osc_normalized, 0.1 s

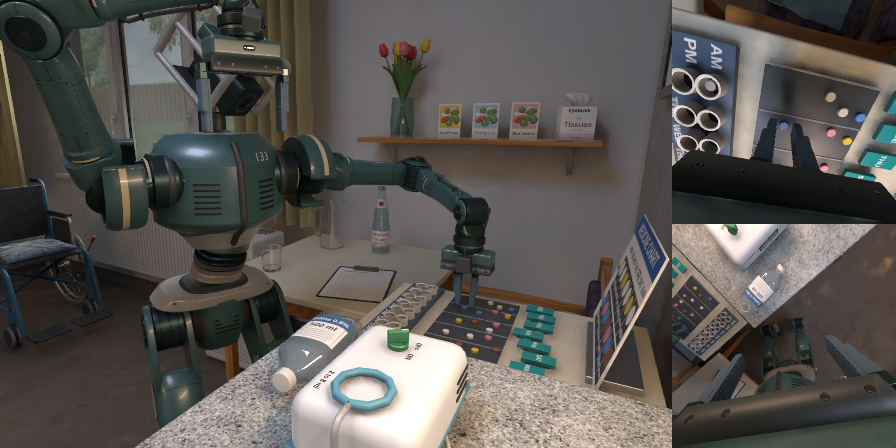R 347 -63 1284, 0 0 -100, 0 -100 0, 110. L 378 441 887, 0 0 -100, 90 43 0, 21. Base. Camera 999 -333 1287, -81 54 -23, 56 83 0

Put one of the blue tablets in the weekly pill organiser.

[0.000, 0.000, 0.000, 0.000, 0.000, 0.000, -1.00, 0.001, 0.000, -0.007, 0.000, 0.000, 0.000, 0.62, 0.000, 0.000, 0.000]
